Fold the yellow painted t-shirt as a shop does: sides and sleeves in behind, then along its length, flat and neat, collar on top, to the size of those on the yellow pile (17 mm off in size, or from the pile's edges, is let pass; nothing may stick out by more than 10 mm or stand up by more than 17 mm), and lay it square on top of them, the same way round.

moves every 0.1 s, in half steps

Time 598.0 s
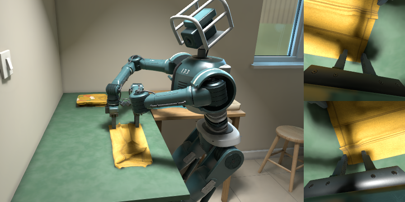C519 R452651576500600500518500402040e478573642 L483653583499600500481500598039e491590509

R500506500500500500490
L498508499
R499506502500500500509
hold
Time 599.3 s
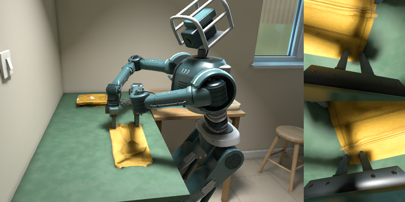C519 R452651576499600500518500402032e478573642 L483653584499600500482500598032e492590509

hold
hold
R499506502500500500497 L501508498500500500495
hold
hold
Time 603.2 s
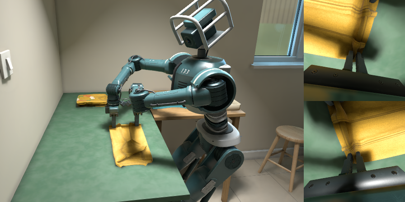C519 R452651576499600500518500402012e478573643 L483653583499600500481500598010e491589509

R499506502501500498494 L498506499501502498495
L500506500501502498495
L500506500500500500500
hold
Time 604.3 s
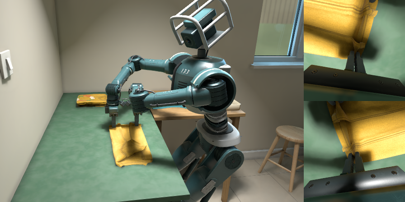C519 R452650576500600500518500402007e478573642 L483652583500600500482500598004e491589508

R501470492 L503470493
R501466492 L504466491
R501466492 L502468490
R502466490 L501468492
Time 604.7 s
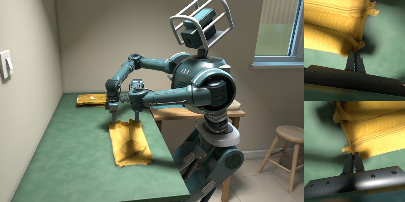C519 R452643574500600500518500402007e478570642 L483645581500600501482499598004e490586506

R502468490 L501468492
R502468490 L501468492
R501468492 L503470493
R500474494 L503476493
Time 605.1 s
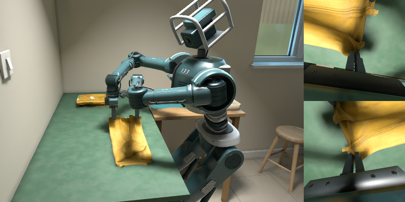C519 R452636572500600500518500402007e478567641 L484638579500600501482499598004e489583504

R500484496 L500484496
R501492498 L499492497
hold
R500500500
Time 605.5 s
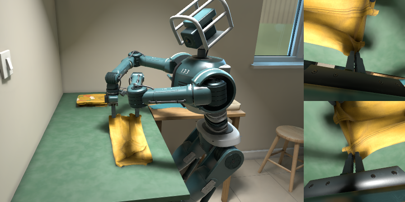C519 R452634571500600500518500402007e478566641 L484636579500600500482499598004e489582503

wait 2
R500496496 L501496496
R501490492 L503490493
R502482488 L502484488
R504478484 L503480486
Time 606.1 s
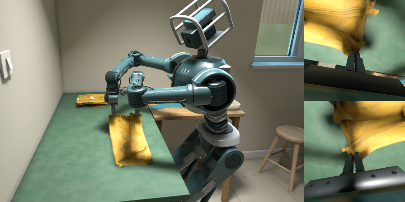C519 R453632570500600500518500402007e477565640 L484634577500600501482499598004e488581502

R503474480 L503474480e495480481
R503472475 L504472474498500499500
R505470470 L505470470
R507468466e490478475 L507468464
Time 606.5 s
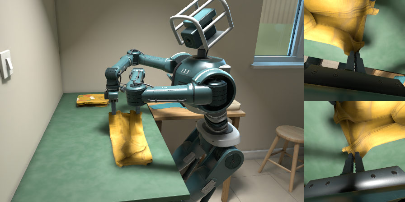C519 R454626565500600500518500402007e475562636 L485628572500600500481500598004e487578497

R508468462 L508468462
R509472459 L507472460
R508474456498500499500 L508474458
R506474455 L509476454
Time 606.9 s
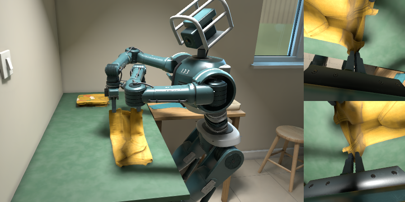C519 R456620556500600500518500402007e473559629 L487622563500600500481500598004e486575489

R509478454 L509478454
R510484452 L507484453
R510488452 L508490452
R508492452 L508494452500500500500
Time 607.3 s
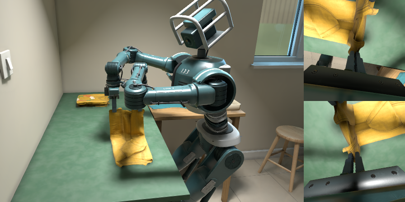C519 R458616546500600500518500402007e470557620 L488618553500600500482500598004e487574479

R510496452502500501500 L509496454502500501500
R510498452504500501500 L510498452
R509498454504500501500 L510498452504500500500
R509498454504500501500 L509500454
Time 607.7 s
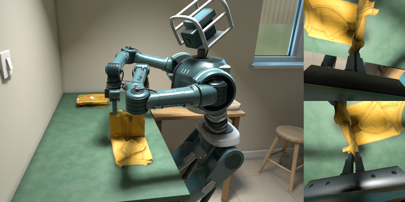C519 R460615536500600502518502402007e469556609 L491617543500600502481498598004e490575468

R510502452 L507502453504502501500
R510504452502500501500 L507504453
R509510454502500501500 L509510454502500501500
R509514454502500501500 L509514454503500499500
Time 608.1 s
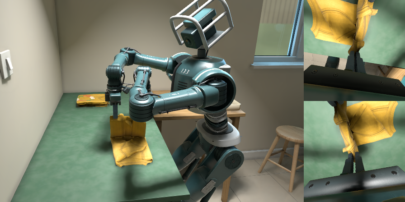C519 R462616526499600504518504402007e469556598 L492618533499600505482495598004e494577457

R509518454502500501500 L507518453503500499500
R508520456504500501500 L506520455502500501500
R508522458 L508522458502500501500
R509522459502500501500 L507522460504500501500e535508453
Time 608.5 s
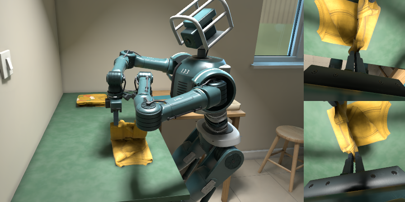C519 R464620516499600507518507402007e469558587 L494622523499600507482493598004e501580446

R509524460504500501500 L507524460e537510454
R508528462504500501500 L508528462504500501500e539512455
R507532464 L507532464504500500500
R507532464502500501500 L505532464
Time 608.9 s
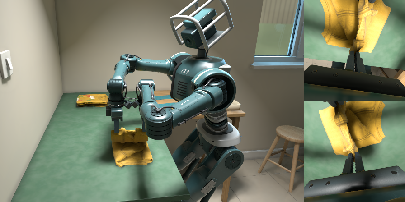C519 R465626508498600509518509402007e472562577 L496629515498600510482490598004e509583436

R507532464 L505532465
R507534466 L507534466
R504534472 L505534470
R505532476 L503532475
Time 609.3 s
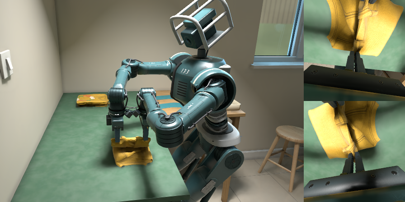C519 R467633501498600510518510402007e474567569 L497636508498599510482490598004e517586430

R506526479 L503526480
R505522482 L502522484501500503500
R501518487 L503518486
R501514492 L502514490500500500500
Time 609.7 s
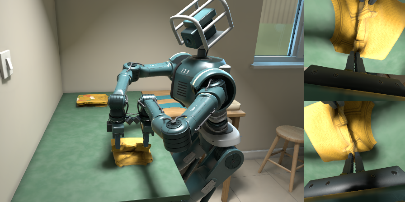C519 R468638497498600510518510402007e477570565 L498641504498599510482489598004e522588427

R501506496
hold
hold
R499502497 L501502498
R500504496 L501504496502500501500
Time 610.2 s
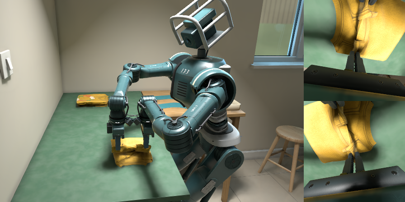C519 R468639496498600509518510402007e477571564 L498642503498599510482490598004e522588426

R503508493 L502508494
R504510491 L503510493502500501500
R501514492 L503512493
R501514492 L503512493502500501500
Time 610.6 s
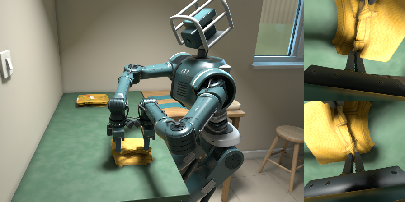C519 R468642494498600509518510402007e478572562 L498644502498599511482488598004e525589425

R501514492 L503514493
R503512493 L505514493
R501510496 L504512495
R501508498 L501508496
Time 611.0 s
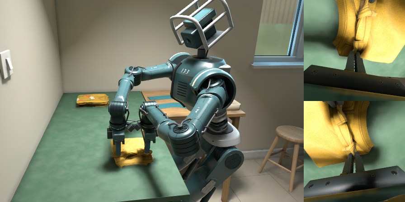C519 R468644493498600509518510402007e479574561 L499647500497599512482488598004e527590424

hold
hold
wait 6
L502500501
R502498501 L504498500
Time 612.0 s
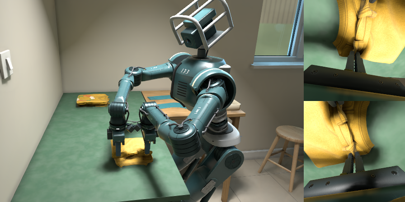C519 R468645493498600509518510402007e479574561 L499647500497599512482488598004e528590423

R504498500 L504498500498500499500
R506498500498500499500 L506498500
R506498502 L506498500
R504498501498500499515 L504498500498500499515
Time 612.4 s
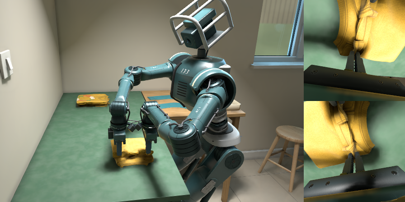C519 R469644493498600508518509402007e479574562 L501647500498599511482489598004e528590423

hold
hold
hold
R500498500 L500498500
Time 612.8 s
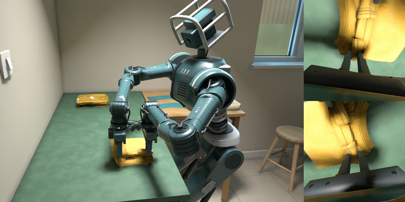C519 R470644493498600508518508402022e478574562 L501646500498599510482490598019e527590424

R500494500 L500494500
R500486500498500499500 L500488500498500499500
R500478500 L500480500494500498500
R499472502496500500500 L499472502494500500500
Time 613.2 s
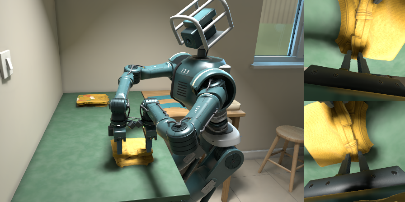C519 R470640493499600507518507402022e478572563 L501643500499600508482492598019e526589424

R499470502494500500500 L499470502494500500500
R498472506494500498500 L498472506493500497500
R496474516494500498500 L492474514493500497500
R494476526492500499500 L488476521492500499500
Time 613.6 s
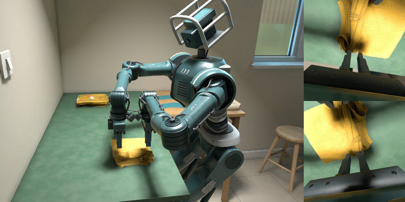C519 R469634495500600502518502402022e475569567 L500637502500600503482497598019e520586427

R496486528492500499500 L486484525492500499500
R494494528494500498500 L484494526492500499500e457494535
R494502528494500498500 L486504527494500498500e461494534
R494508528494500500500 L486508525494500498500e466498532
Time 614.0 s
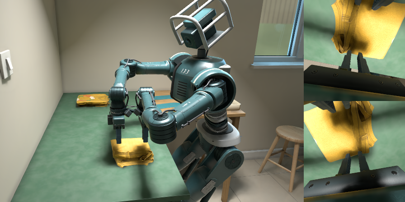C519 R468634502500600497518497402022e471567577 L496636508501600497482503598019e511585435

R496510522494500498500 L490508520e477506527
R499508515496500499500e494498521 L492506514497500501500
R500504506 L497506507
hold
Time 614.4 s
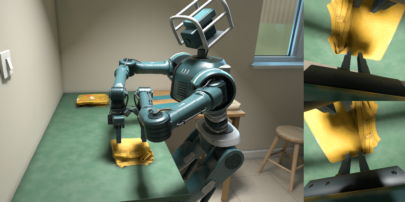C519 R468635504501600494518494402022e470567582 L495637510501600495482505598019e507586439

R500502500
hold
hold
hold
R500504500500500500487 L500504500500500500490
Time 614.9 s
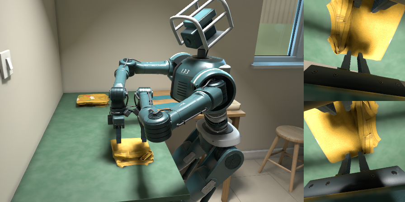C519 R468635504501600495518494402022e470568581 L495638510501600495482505598019e507586439

R500510500 L500510500
R500516500 L500516500
R500522500 L500522500
R499528502 L499528502
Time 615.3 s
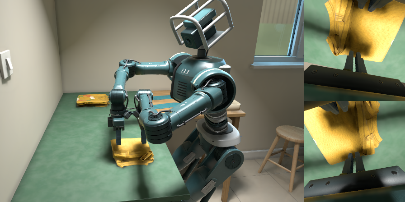C519 R468638504501600494518494402009e470569581 L495641510501600495482505598008e508588439

R499532502 L497532501
R500534500502500501500 L500532500
R500534500 L500532500
R500530500 L500528500
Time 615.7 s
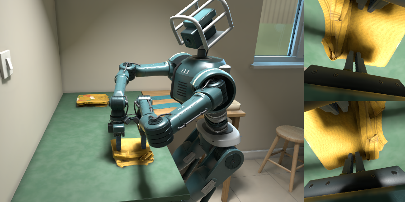C519 R467645504501600495518495402009e470573580 L495648510501600495482505598008e509591439

R499524502 L500524500
R502518501 L499518502
R502514501 L499514502
R500508500
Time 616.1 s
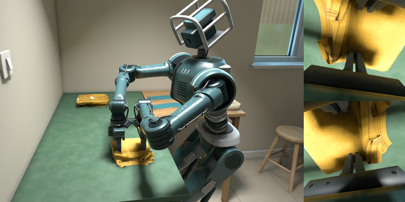C519 R467649504500600495518495402009e470575580 L495651510500600495482505598008e509593439

hold
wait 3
R501504498 L501508496
R502504494500500500506 L500506494501500498506
R503504493 L501506492
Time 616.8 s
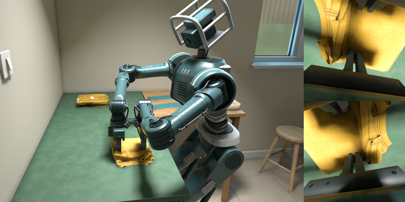C519 R468649504500600495518495402012e471575579 L495651510501600496482504598011e510593439

R501504492501500498509 L502506490500500500510
R501504492 L502506490
R502506494500500500507 L501506492500500500507
R503504493 L501506492
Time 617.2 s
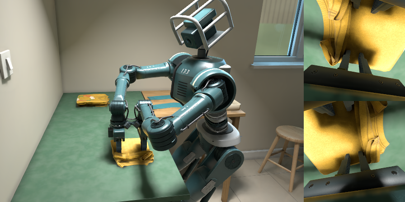C519 R468649502500600495518495402027e471576578 L495651508500600496482504598026e511593437

R500504494500500500506 L501506492498500499507
R501504492 L502506490
R502504494501500498507 L501506492501500498507
R503504493 L502506490
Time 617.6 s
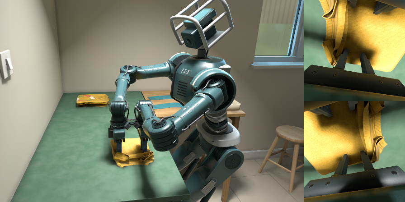C519 R468649501500600496519496402039e472576576 L495651507500600496482504598038e512593436

R501506492500500500507 L501506492498500499508
R501504492498500499500 L502506490
R500504494498500499507 L503506493498500499507
R503504493 L501506492
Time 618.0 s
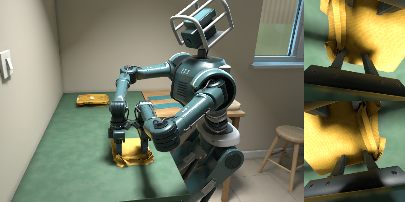C519 R468649499500600495518495402052e472576575 L496651505500600496482504598051e513592435

R503506493500500500506 L501506492500500500507
R501504492 L502506490
R500504494501500498507 L503506493498500499507
hold
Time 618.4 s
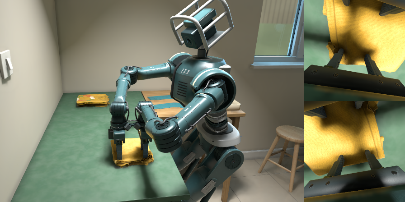C519 R469649498500600496518496402064e473576573 L496651504500600496482504598064e515592433

hold
L501506498
hold
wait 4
R501504496 L501506496
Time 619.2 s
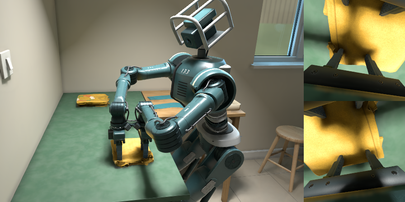C519 R469649498501600496518496402064e473576573 L496651504500600496482504598064e515592433

R502504494500500500506 L501506492501498498506
R503504493 L502506490
R501504492500500500511 L502506490498500499511
R500504494 L501506492
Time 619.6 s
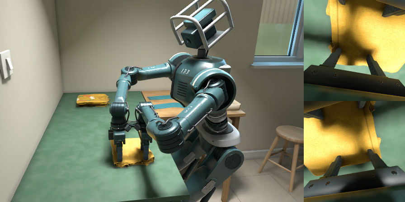C519 R469649496500600496518496402076e474576571 L496651502500600497482503598075e516592432

R502504494500500500506 L503506493498500499507
R503504493 L502506490
R500506494501500498506 L501506492500500500506
R500504494 L504506491
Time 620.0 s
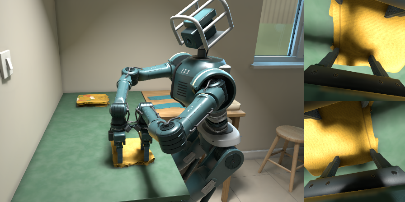C519 R469649495501600497518497402088e475577569 L497651501500600498482502598087e518591430

R500504494500500500506 L503506493499500497506
R503504493 L501506492
R500504494500500500506 L501506492498500499506
R501504492 L502506490
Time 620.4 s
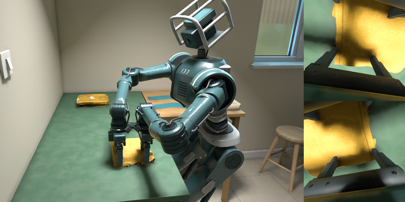C519 R469649493500600498519498402099e475577568 L497651500500600498482501598098e519591429

R501504492500500500506 L504506491498500499507
R503504493 L502506490
R502504494498500499505 L503506493499500497506
L502506494
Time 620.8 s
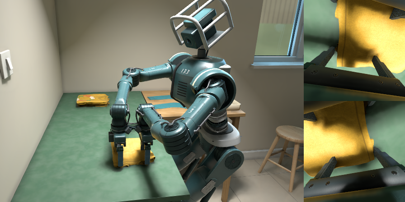C519 R470649492500600498519498402110e476577566 L497651498500600499482501598110e521591428

R499504497 L501506496498500499500
R501504498500500500500
hold
hold
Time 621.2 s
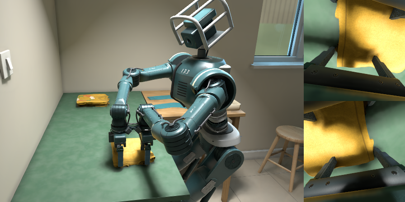C519 R470649492500600499519499402110e476577566 L497651498500600500482500598110e522590427

hold
R500494500 L501496498
R500484500501500498500 L501488498498500499500
R500468500 L501474498500500500500
R500456500 L500460500
